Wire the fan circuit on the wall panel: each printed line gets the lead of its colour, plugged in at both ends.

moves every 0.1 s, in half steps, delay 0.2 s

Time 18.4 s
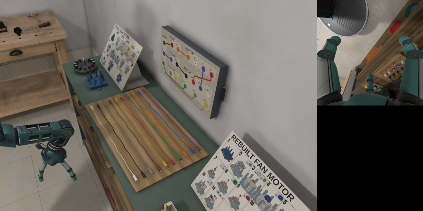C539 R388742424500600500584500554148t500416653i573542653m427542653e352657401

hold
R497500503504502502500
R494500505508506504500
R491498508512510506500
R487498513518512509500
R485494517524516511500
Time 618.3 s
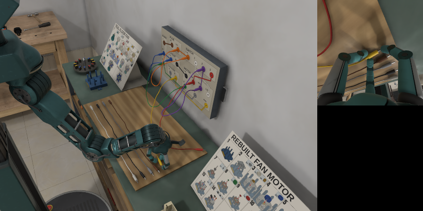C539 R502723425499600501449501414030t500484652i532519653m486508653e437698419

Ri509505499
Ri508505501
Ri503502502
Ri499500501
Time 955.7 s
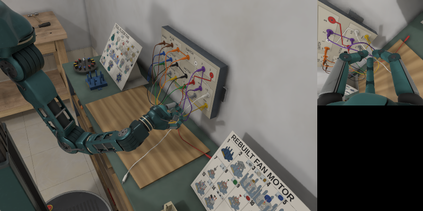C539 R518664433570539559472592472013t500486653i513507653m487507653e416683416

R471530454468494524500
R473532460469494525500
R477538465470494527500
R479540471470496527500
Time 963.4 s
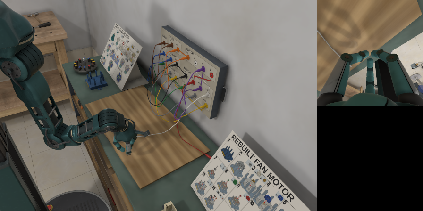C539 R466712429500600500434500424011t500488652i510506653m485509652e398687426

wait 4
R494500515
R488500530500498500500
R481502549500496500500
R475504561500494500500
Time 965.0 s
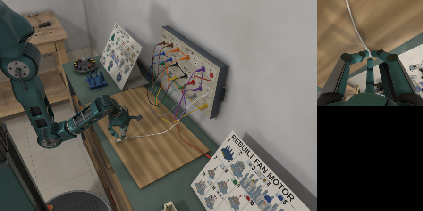C539 R456716456500600499443499418011t500488652i510506653m485509652e389688428

hold
hold
hold
Ri505503500m504497500
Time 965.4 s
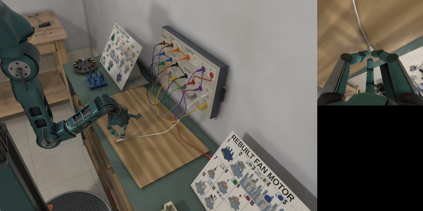C539 R455717458500600500444500417011t500488652i510506653m485509652e388688428

hold
hold
hold
hold
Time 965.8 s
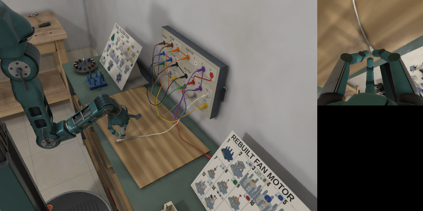C539 R455717458500600500444500417011t500488652i514508653m488507653e388688427

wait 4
R498510501
R498520501
R498524501
R500522500
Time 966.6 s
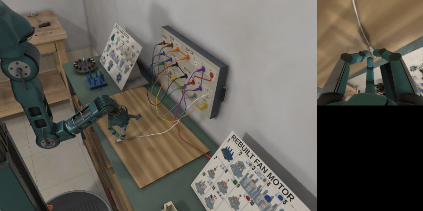C539 R455718459500600500444500417011t500488652i515509653m489506652e388688427

R500518500
R500512500
R500506500
hold
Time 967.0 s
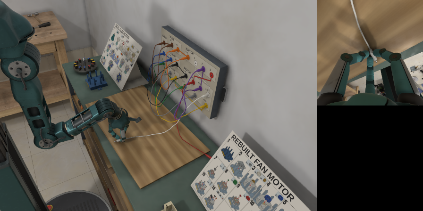C539 R455722459500600500444500417011t500488652i515509653m489506652e386688427

Ri500500499
Rm501500501
hold
Ri501500499
Ri501500500
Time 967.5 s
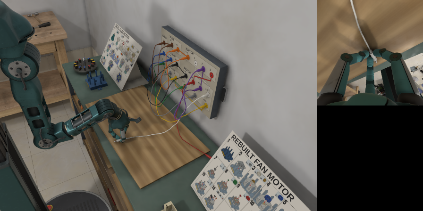C539 R455723459500600500444500417011t500488652i515509652m489506652e386688427

Rm500500499
Ri500500501
Rm499500498
hold
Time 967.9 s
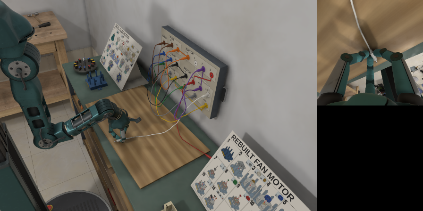C539 R455723459500600500444500417011t500488652i516509652m490506653e386688427

R502500499i499499500m499501500
R513500494500496500500i498499500
R527500489500492500500m500500501
R540500480500490500500i499500500
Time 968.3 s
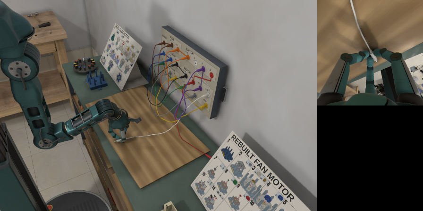C539 R455723458500600500444500417012t500488652i516509653m489506651e386688427

R550500473500488500500m501499501
R552500468500484500500i501500500
R550500467500484500500
R550500467500484500500
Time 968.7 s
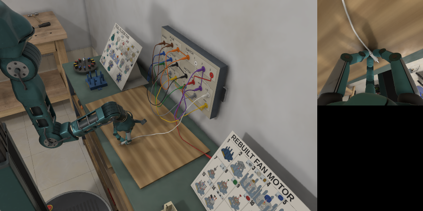C539 R463723454500600500449500414011t500488652i515509653m489506652e393688428

R551500464500486500500
R548500461500486500500
R547500459500484500500
R547500459500484500500
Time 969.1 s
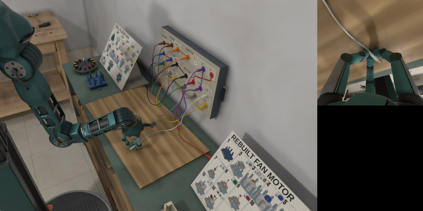C539 R473723447500600500460500409011t500488652i515509653m490506653e404687428

R546500458500486500500
R543500455500486500500
R540500454500484500500
R539500453499484498500
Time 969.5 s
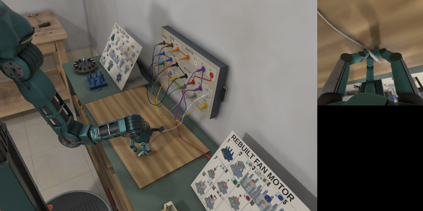C539 R483723438500600500470500405011t500488652i516509653m490506653e414684426

R539500453499486498500
R536500453500486500500
R535500454500486500500
R527500460498490501500
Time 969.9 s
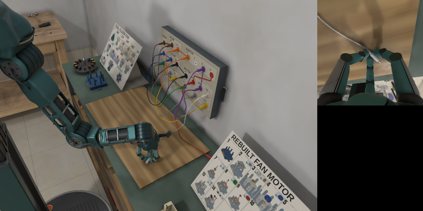C539 R491723428500600500481500402011t500488652i516509653m490506653e424680421

R519500469498492501500
R510500484
Rt500499500
hold
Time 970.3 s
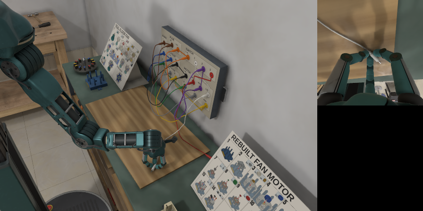C539 R496723419499600500489500401011t500488652i516509653m490506653e431676417

hold
hold
hold
R500492500
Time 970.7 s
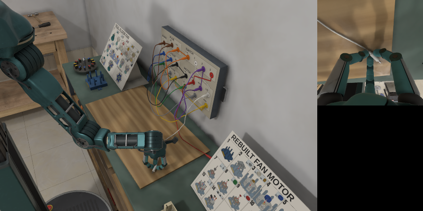C539 R497723419499600500490500401012t500487652i516509653m490506653e432675417

R500482500
R500470500t500501500
R500464500
R500476500
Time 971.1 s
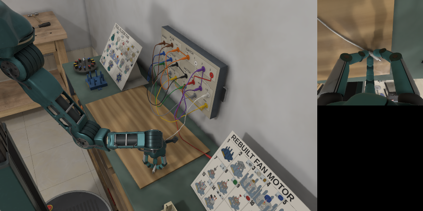C539 R497721419499600500489500401012t500487652i516509653m490506653e432675417

R500490500
R500500500500500500500
R500500500
hold
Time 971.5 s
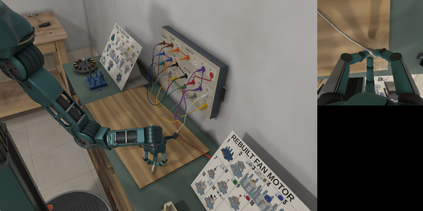C539 R497716419499600500489500401011t500488652i516509653m490506653e433675417

hold
hold
hold
hold
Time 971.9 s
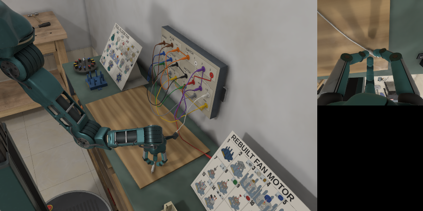C539 R497716419500600500489500401011t500488652i516509653m490506653e433675417

R501498502498506501500
R501498502497512503500
R501498502494520502500
R501498504493526503500
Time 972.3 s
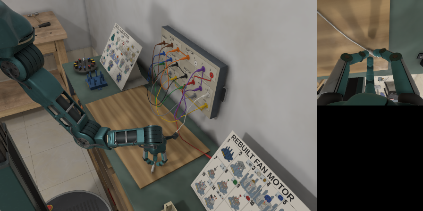C539 R497716419499600500488499401011t500488652i516509653m490506653e433675417

R502496506493532503500
R503496503493536503500
R503498503493536503500
R501500504494538502500
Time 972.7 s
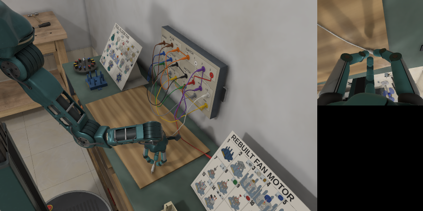C539 R497716419496600495470494405011t500488652i516509653m490506653e432675418

R501500504494538499500
R501500504496538498500
R503502503496538498500
R500504503497538497500
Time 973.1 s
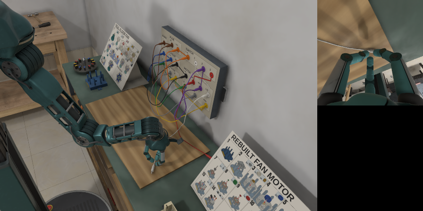C539 R498716420493599492446490417011t500488652i516509653m490506653e430677420

R500504503499538496500
R501502502501538494500
R501504502502538493500
R501504502504536492500
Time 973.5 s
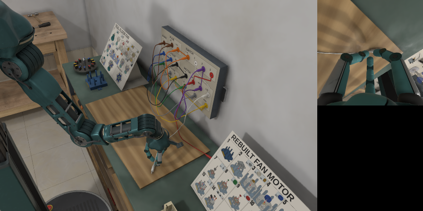C539 R498716420492599493424490435011t500488652i516509653m490506653e427679422

R498504501504532492500
R498504501501528492500
R500504503502520493500
R501504502502514496500
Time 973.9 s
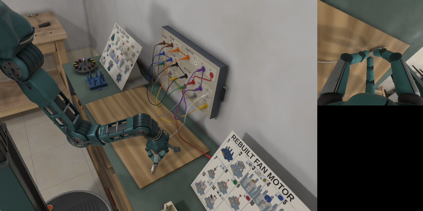C539 R498717421496600497410495457011t500488652i516509653m490506653e423681423

R500502500500508497500
hold
hold
hold
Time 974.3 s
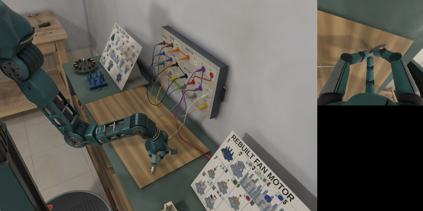C539 R498718421500600498405499468011t500488652i516509653m490506653e420682424

hold
Rt500496500i508504499m496502500
hold
Ri508505499
Ri511506501
Ri511507501
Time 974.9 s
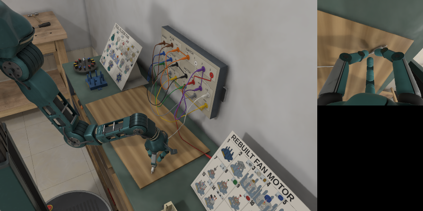C539 R498718421500600497405499468018t500486652i520512652m488507653e420682424

Ri510506501
hold
hold
hold
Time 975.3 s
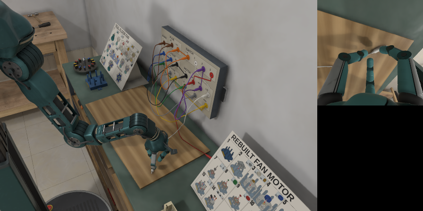C539 R498718421500600497405499468029t500484652i532518653m486508653e420682424

R495502494
R490504490
R487506487501502502500
R488504489
